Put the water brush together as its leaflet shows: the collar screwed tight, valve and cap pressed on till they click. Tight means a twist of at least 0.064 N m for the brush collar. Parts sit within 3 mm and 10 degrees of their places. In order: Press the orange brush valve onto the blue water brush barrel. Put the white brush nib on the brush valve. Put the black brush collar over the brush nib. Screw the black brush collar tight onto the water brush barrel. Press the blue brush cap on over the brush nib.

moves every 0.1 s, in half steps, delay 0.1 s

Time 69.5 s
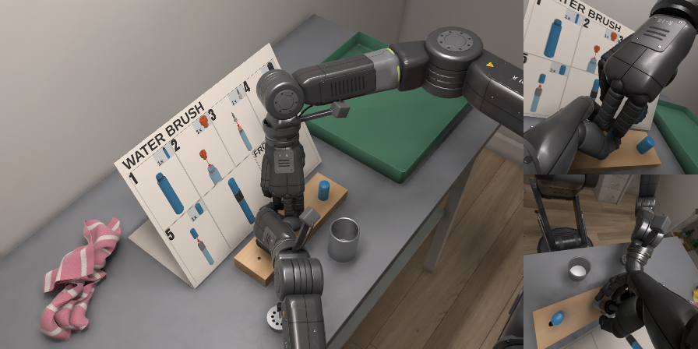C549 R510718424502595531511531406035t515522624i523572626m506572625r490540566l478540559e577662450 L510731423542550575587500451008t516470624i516439626m506455563r490457556l478458551e520727298

R507498501500384500500
R504496501500398500500e481490482
R504498501501420499500
R504496501501454499500
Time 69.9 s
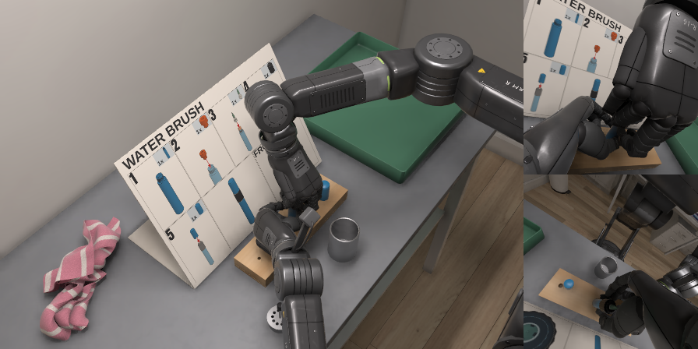C549 R511718424478595522577531444035t515522624i523572626m506572625r490540566l478540559e572660445 L510731423543550575587500451008t516470624i516439626m506455563r490457556l478458551e520727298

R503498500500482500500
hold
hold
hold
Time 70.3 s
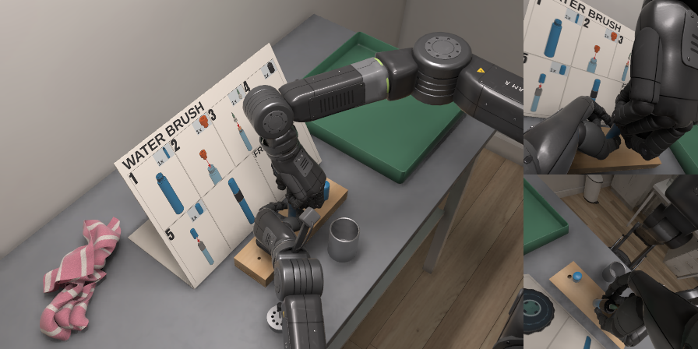C549 R511718424475595519584531456035t515522624i523572626m506572625r490540566l478540559e572660445 L510731423543550575587500451008t516470624i516439626m506455563r490457556l478458551e520727298

R503500497t500505500i500494500m500495500
R503500497500502500500
R504500499500504500500t500505500i500494500m500495500
R503498500t500504500i500494500m500495500
R501498499500504500500t500504500i500494500m500495500
